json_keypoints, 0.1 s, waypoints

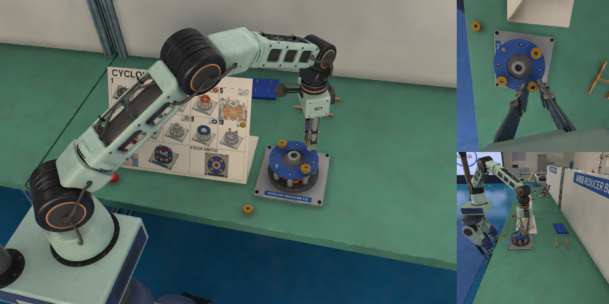R 483 -427 122, 0 0 -100, 93 36 0, 24. Base. Camera -387 -499 1024, 64 23 -74, 25 -96 -8
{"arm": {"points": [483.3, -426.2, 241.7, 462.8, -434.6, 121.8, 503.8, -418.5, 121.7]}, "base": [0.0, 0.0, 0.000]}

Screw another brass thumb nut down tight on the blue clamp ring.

{"arm": {"points": [483.5, -426.1, 239.9, 466.9, -432.9, 119.9, 500.1, -419.9, 119.8]}, "base": [0.3, -0.1, 0.000]}
